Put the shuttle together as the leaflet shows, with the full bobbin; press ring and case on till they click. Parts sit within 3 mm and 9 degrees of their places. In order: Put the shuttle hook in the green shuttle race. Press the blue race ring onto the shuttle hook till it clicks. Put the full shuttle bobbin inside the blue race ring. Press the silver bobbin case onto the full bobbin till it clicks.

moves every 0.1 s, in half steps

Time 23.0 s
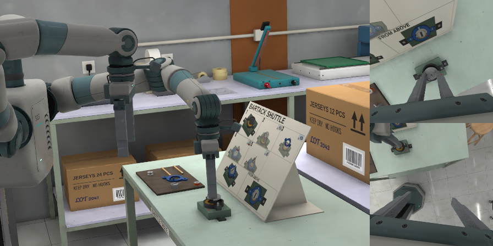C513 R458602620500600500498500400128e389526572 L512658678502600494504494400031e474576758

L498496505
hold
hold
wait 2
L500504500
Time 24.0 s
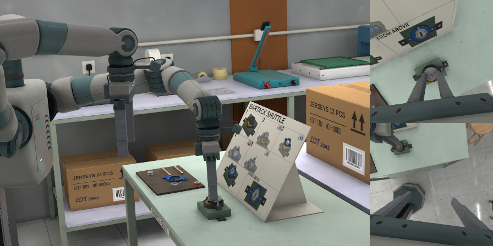C513 R458602620500600500498500400128e389526572 L512659678502600494504494400031e474578758

L499512503
L497512503
hold
L498506501
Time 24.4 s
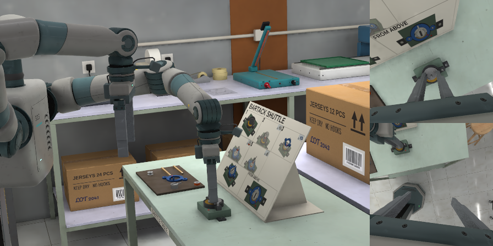C513 R458602620500600500498500400128e389526572 L512661678502600494504494400031e474579758

hold
L498500501
hold
hold
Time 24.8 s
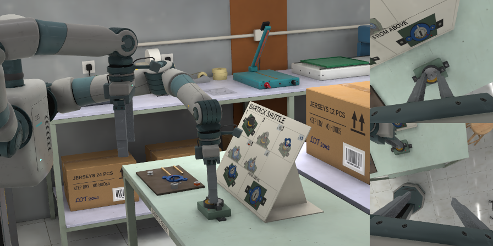C513 R458602620500600500498500400128e389526572 L512662678502600495504495400031e474579757

L499500503500500500513
L497500503502500499500
hold
L497496503503500501500
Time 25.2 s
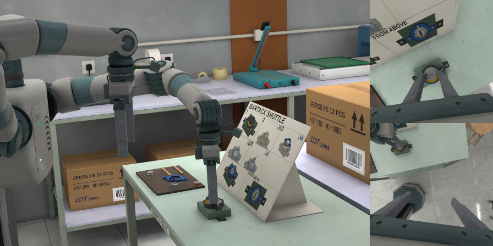C513 R458602620500600500498500400128e389526572 L512662678502600496504495400043e474579757

L497478503
L495458509503502501500
L485446533502514499500e496462526
L472450563502528499500
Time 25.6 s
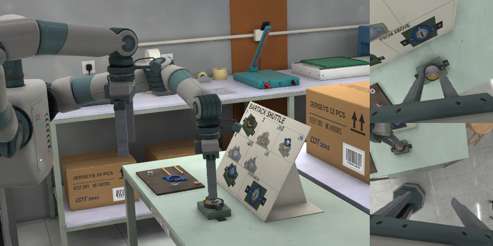C513 R458602620500600500498500400128e389526572 L511656680502600497500497400044e473576757

L461466593502540499500
L453484609503548501500
L450496617503550501500
L447502619503554501500
